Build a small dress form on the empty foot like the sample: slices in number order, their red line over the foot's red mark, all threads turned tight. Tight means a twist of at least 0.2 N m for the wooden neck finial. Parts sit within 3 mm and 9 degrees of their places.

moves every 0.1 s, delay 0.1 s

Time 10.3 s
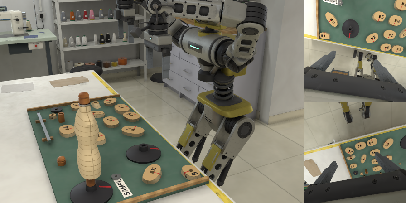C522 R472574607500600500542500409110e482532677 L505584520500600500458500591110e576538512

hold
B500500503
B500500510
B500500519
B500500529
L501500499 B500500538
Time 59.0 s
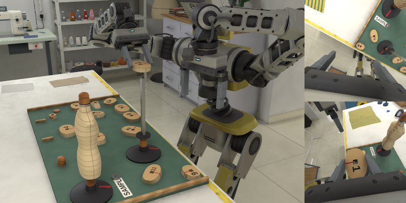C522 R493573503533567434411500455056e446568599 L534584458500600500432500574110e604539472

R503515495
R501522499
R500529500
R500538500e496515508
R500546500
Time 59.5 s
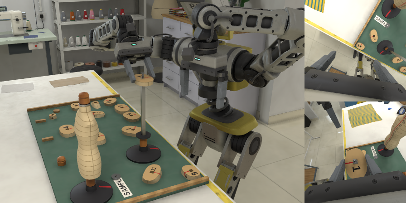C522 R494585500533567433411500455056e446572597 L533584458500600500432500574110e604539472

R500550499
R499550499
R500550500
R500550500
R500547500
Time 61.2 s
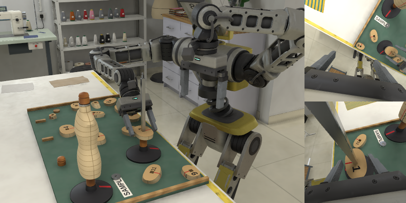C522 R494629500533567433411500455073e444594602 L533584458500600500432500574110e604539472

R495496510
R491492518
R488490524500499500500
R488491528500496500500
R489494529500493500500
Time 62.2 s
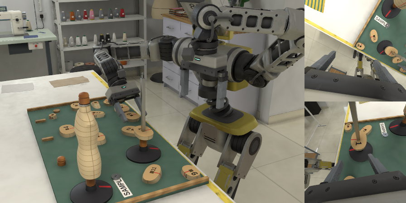C522 R486626522547567443423500436073e444593623 L533584458500600500432500574110e604539472

R498513521500482500500
R498513521500482500500
R498512521500482500500
R498512520500483500500
R499511518500485500500
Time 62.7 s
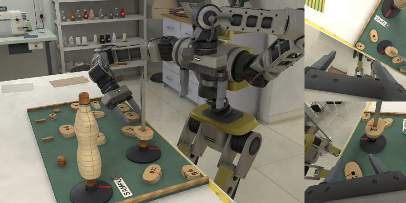C522 R484632534564567462449500414076e446597626 L533584458500600500432500574110e604539472

R499508514500488500500
R499505509500492500500
R499503505e499496498
Re499495499
hold
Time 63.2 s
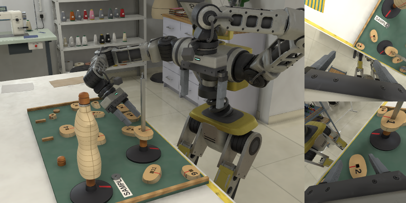C522 R484636540570566475466500406076e446598626 L533584458500600500432500574110e604539472

hold
R500507500
R500515500
R500521500
R500522500
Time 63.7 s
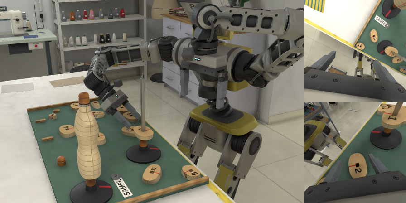C522 R483639540570567474466500406076e446599626 L533584458500600500432500574110e604539472

R500518500
R500512500
R500506500
hold
hold
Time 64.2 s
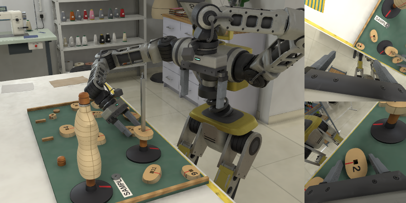C522 R483647540570567474466500406076e446602626 L533584458500600500432500574110e604539472

R500500500500500501460
R500500500500500501460
R500500500500500500460
R500500500500500500490
R500498499500500500490
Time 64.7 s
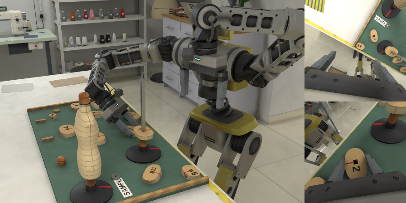C522 R484648540570567474466500406058e446602626 L533584458500600500432500574110e604539472

R500492498500502500490
R500483497500504500500
R500468495500508500500
R500456492500511500500
R500450489500514500500
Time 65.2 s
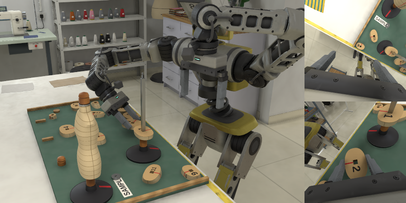C522 R483637538567567468457500410058e446599627 L533584458500600500432500574110e604539472

R500448487500515499500
R501447486500516499500
R501447485500516500500e497475498
R500447484500516500500
R500447484500516500500
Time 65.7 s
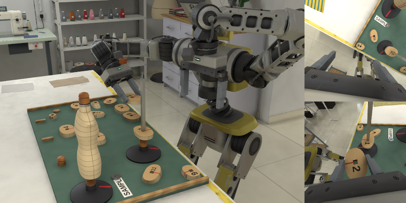C522 R484608531555567450433500426058e445588628 L533584459500600500432500574110e603539473

R501447484499516500500
R501448484499515499500
R500450484500515499500
R500454485500514500500
R500466489500511500500
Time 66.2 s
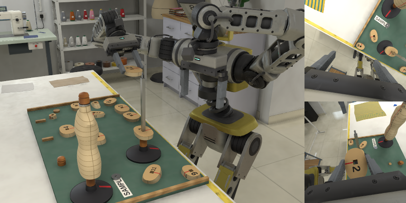C522 R484580522539567436414500448058e444574621 L533584458500600500432500574110e603539473

R500478494500507500500
R499490497
R500497499500501500500
hold
hold
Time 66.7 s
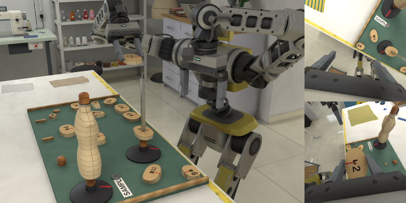C522 R484572520532567433410500456058e445567617 L533584458500600500432500574110e603540473

R504501492e499494494 Le501495498
R508501482
R514502471
R517503464
R516503465
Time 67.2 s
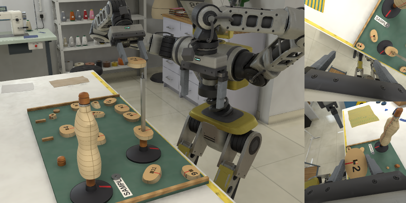C522 R488572513533567434410500456058e446565610 L534584459500600500432500574110e604538472

R513504472
R508507484
R503512493
R501518498
R500525500
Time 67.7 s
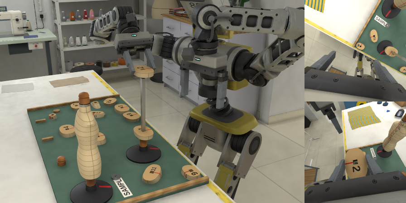C522 R494577500532567433410500456058e447564598 L533584458500600500432500574110e604538472

R499534500
R500542500e495518506
R500548500e496518505
R500549500e496520505
R500549501e497523503
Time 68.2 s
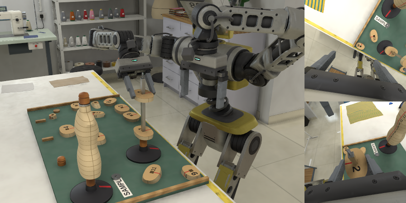C522 R494599500533567433410500456058e445572600 L533584458500600500432500574110e604538472

R500549501e498522502
R500546500
R500541500
R500528500
R500515500
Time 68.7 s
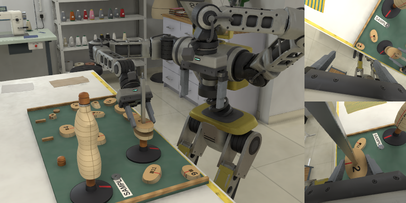C522 R494623500533567433410500456058e444584601 L533584458500600500432500574110e604538472

R500506500
hold
hold
R500500500500500500517
hold
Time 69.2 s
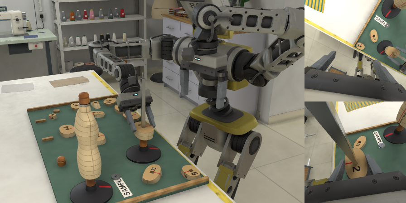C522 R494625500532567433410500456062e444586601 L533584458500600500432500574110e604538472

hold
hold
R499499502
R497497506
R493494513
R489491521
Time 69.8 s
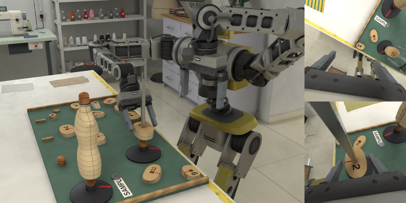C522 R493625502533567433410500456075e444586602 L533584458500600500432500574110e604538472

R488490529
R487491535
R486494540e504496546
R485499545e509498551
R486503547e513500555
